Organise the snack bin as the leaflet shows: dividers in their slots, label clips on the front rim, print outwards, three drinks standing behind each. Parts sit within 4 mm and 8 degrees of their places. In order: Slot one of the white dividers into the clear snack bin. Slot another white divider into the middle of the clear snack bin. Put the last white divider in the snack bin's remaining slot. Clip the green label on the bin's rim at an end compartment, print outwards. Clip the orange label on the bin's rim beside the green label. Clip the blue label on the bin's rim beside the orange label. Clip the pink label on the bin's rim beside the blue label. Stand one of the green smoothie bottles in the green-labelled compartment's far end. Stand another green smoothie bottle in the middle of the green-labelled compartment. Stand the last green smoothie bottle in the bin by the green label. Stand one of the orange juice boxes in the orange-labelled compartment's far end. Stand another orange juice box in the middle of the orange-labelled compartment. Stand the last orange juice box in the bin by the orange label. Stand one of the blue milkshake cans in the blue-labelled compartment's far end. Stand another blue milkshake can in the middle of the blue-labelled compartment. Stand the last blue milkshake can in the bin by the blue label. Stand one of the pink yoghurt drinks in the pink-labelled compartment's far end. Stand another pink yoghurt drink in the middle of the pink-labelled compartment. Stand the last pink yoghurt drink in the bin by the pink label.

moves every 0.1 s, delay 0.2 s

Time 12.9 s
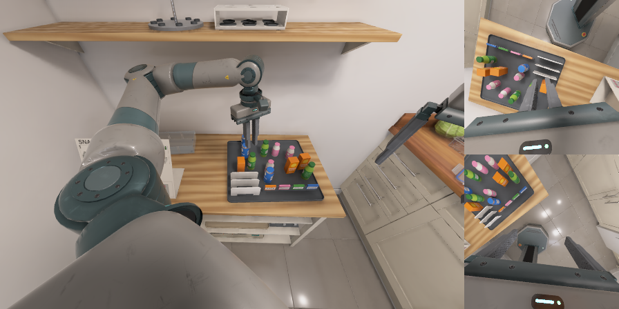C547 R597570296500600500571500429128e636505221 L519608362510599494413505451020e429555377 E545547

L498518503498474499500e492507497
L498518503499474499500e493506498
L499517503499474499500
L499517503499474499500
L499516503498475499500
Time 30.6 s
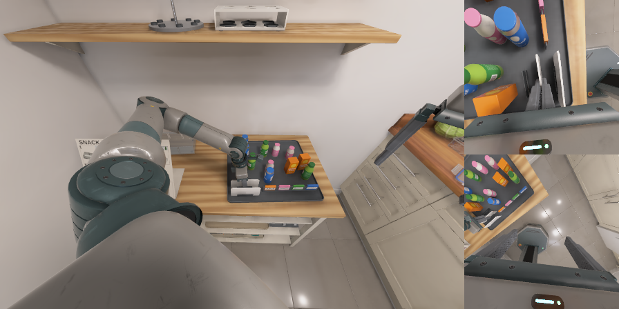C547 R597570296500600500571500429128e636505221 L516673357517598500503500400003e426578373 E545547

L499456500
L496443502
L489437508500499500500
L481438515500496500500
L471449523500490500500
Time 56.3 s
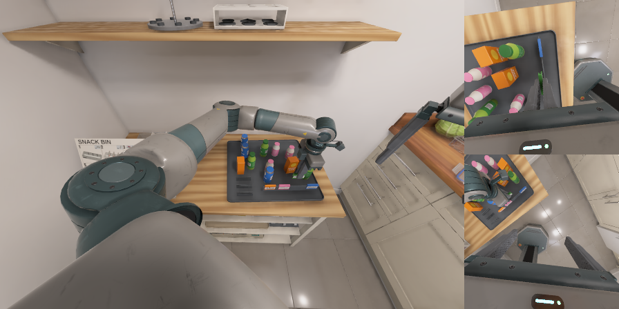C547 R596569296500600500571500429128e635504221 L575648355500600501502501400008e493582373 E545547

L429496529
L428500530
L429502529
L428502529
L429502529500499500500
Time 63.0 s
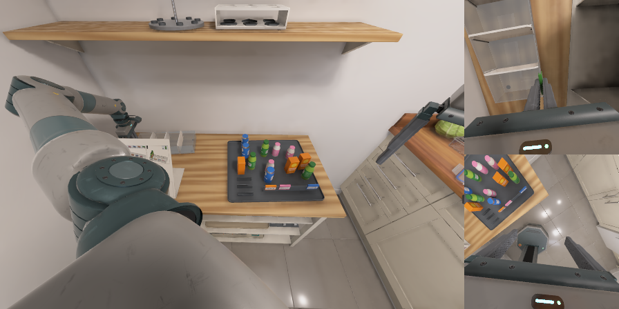C547 R597569296500600500571500429128e637505220 L362663413499600500508500400008e378551342 E545547

hold
L500500498500500500500
hold
hold
hold
L500499499500500500522
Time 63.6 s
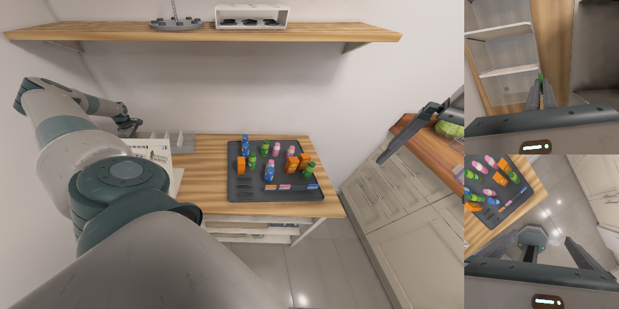C547 R597569296500600500571500429128e637505220 L362667413499600500508500400008e379552344 E545547

hold
hold
hold
L500492498
L500481498
L508470498
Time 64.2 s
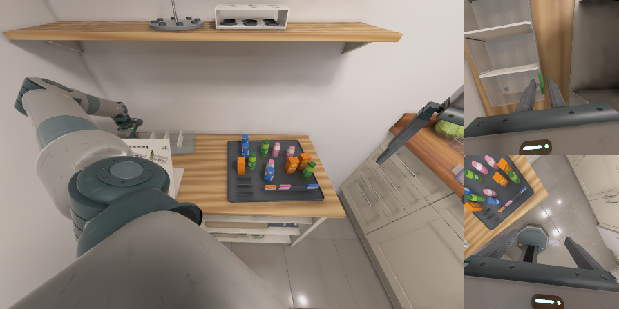C547 R597569296500600500571500429128e637505220 L362667413499600500508500400030e379552344 E545547

L522463497e487487483
L540466497
L557476497
L568486497
L574492497
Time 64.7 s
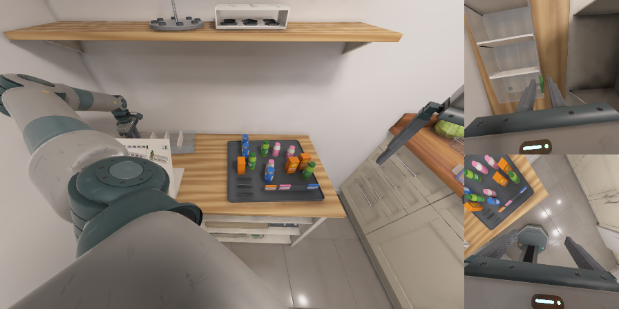C547 R597569296500600500571500429128e637505220 L370656413499600500508500400030e375547338 E545547

L577495496500501499500
L577496496
L577496495500501499500
L577496494
L578496492
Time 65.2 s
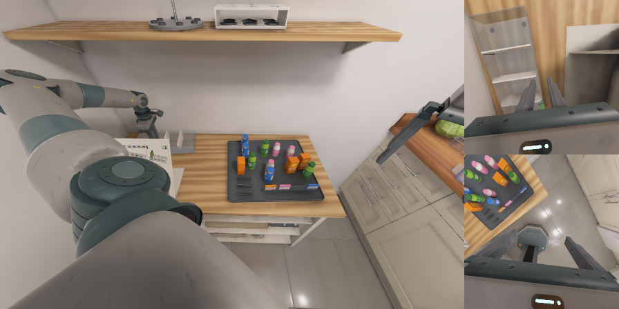C547 R597569296500600500571500429128e637505220 L399653412499600500507500400030e377546340 E545547

L577496490500501500500
L577496487
L576495484
L575495482
L575495479500501499500
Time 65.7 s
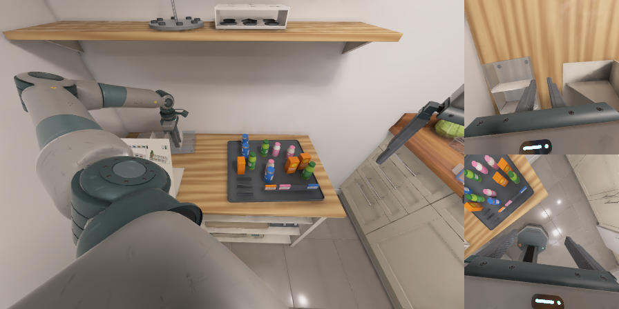C547 R597569296500600500571500429128e637505220 L426652410499600500507500400030e381549346 E545547

L574496476
L574496474
L572496471
L572495469e535519527
L570496467500501500500e539519527
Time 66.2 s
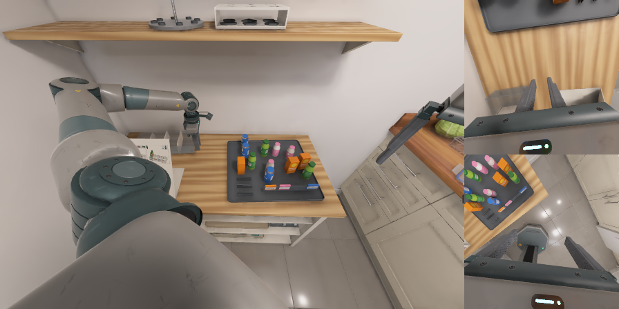C547 R597569296500600500571500429128e636505220 L459651401500600500506500400030e393558357 E545547

L569496465e541516527
L568496463e546518527
L568495462
L567495460500501499500
L566496459
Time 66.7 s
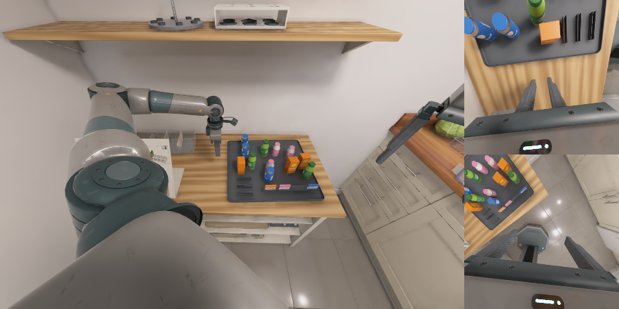C547 R597569296500600500571500429128e636505220 L486650388499600500505500400030e408565368 E545547

L566496458
L566496458
L566496457500501500500
L566496458e571516515
L566496458e573513512
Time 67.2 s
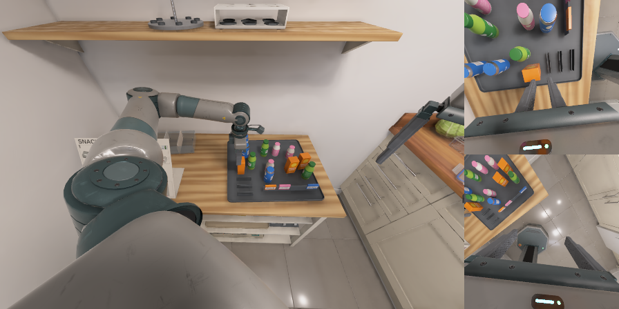C547 R597569296500600500571500429128e636504220 L510649374500600500504500400030e426571374 E545547

L565497458
L561505460500501500500
L555518464
L542529472
L526533482
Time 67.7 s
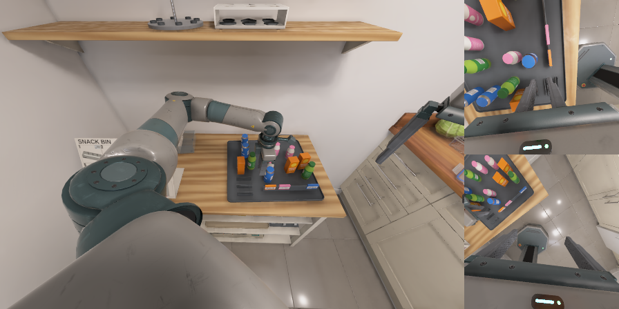C547 R597569296500600500571500429128e636504220 L536648359500600500503500400030e454577379 E545547

L512527490
hold
hold
L500501499
L500500499
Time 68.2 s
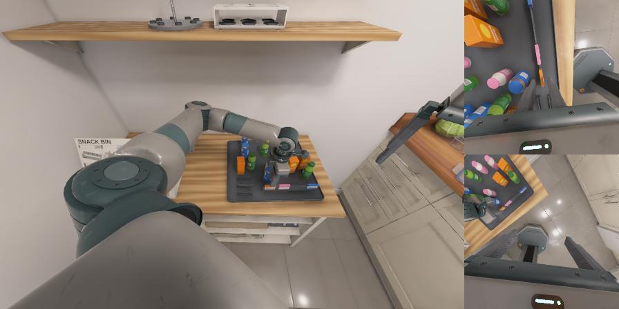C547 R597569296500600500571500429128e636504220 L547659351499600500503500400030e466585377 E545547

hold
hold
hold
hold
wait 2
L499499499
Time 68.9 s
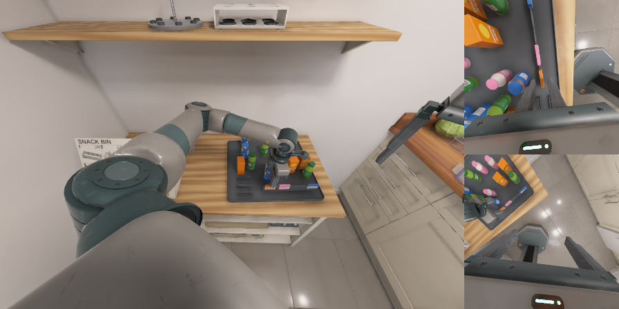C547 R597569296500600500571500429128e636504220 L547660352500600500503500400030e466585377 E545547

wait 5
L499507499
L499515499
L499522499
L500525499
L500523499500501499500
L499520499
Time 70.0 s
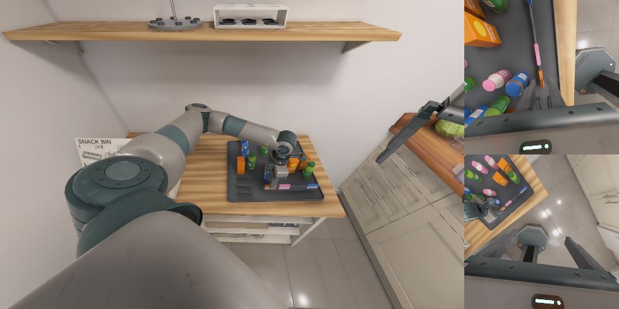C547 R597569296500600500571500429128e636504220 L547663352500600500503500400030e466587376 E545547

L499512499
L499506499500500500500
L500501499
L500500499500500500470
L500499499
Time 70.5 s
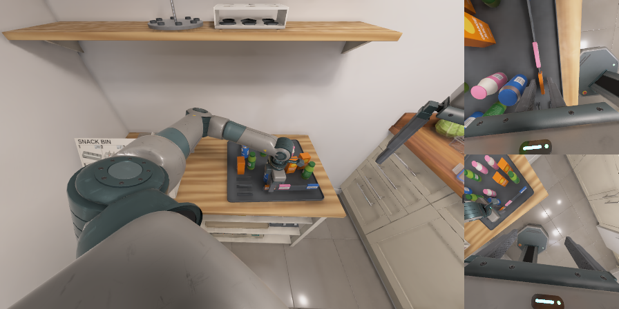C547 R597569296500600500571500429128e636504220 L546671352500600500502500400030e466591375 E545547

hold
hold
hold
hold
L500488499
L499475499
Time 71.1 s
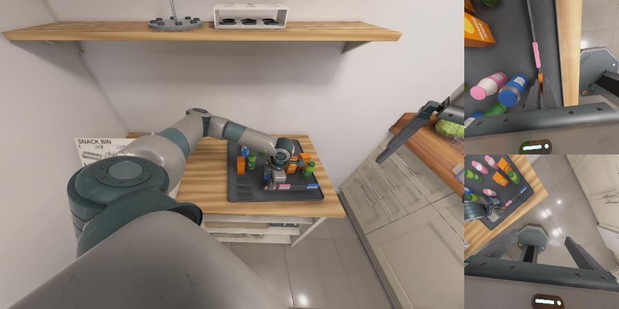C547 R597569296500600500571500429128e636504220 L547671352500600500502500400008e466591375 E545547

L498456501
L493443503
L483438510e484464511
L470442518
L456457527500499501500
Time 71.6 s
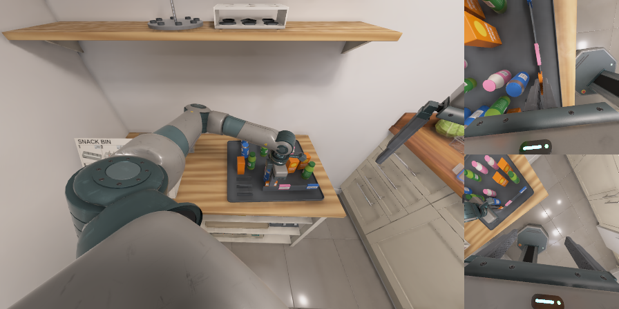C547 R597569296500600500571500429128e636504220 L546660352501600500502500400008e465586377 E545547

L446473533
L439488537
L436497539500499500500
L435501540
L436502540500499500500
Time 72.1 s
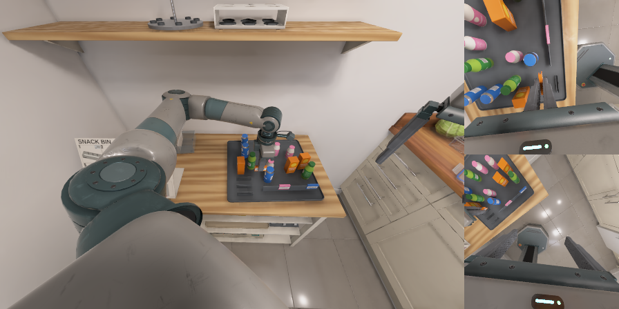C547 R597569296500600500571500429128e636504220 L527644364500600500503500400008e441573378 E545547

L435502539
L435503538500499501500
L434503537
L434503536
L433502534501499500500
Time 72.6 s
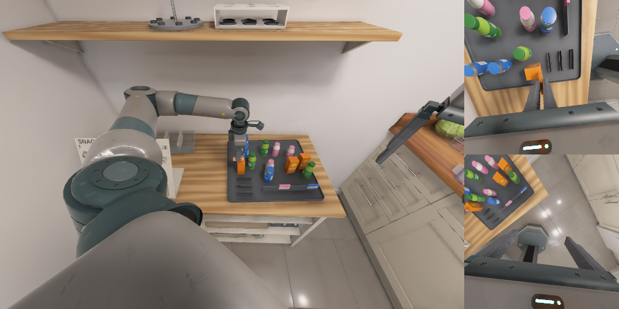C547 R597569296500600500571500429128e636504220 L504645379501600499504499400008e420568373 E545547

L431502532
L431502530501499500500
L430502528
L429502527
L428502525500499501500
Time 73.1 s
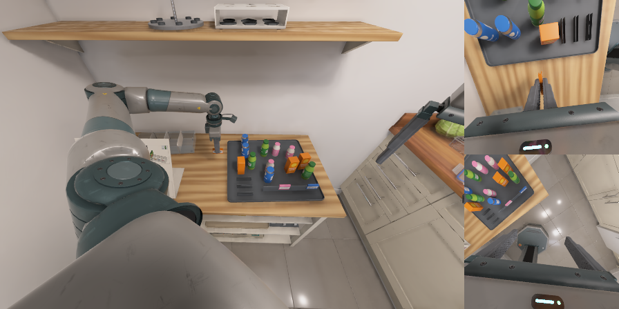C547 R597569296500600500571500429128e636505220 L475647394500600500505500400008e397560360 E545547

L428502522
L427503520
L426502518501499500500
L425502516e477486477
L425502515501499500500e480490479
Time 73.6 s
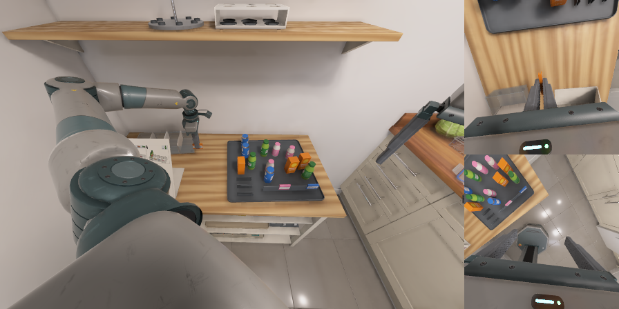C547 R597569296500600500571500429128e636505220 L450649403500600499506499400008e387553352 E545547

L425502513
L426503512
L425503511500499501500
L425502511
L425502511
